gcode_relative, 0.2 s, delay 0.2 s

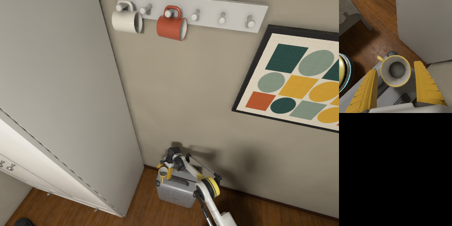R 737 64 606, -8 41 -91, 98 20 0, 100. Camera 271 281 2002, 55 -32 -77, -49 -87 1

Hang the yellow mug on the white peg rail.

G91 G1 X0.8 Y0.5 Z-0.7
